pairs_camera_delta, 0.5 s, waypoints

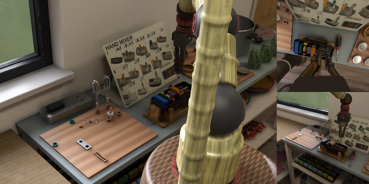R 183 -108 1717, -5 83 55, 50 -46 73, 9. Base. Camera 1038, 5 -84 -55

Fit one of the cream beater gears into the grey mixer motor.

position x=+19 y=+25 z=+28 rotation rx=+0.2 ry=+0.2 rz=-0.3 grip=-2 | base forward=+0 left=+0 turn_left=+0.0
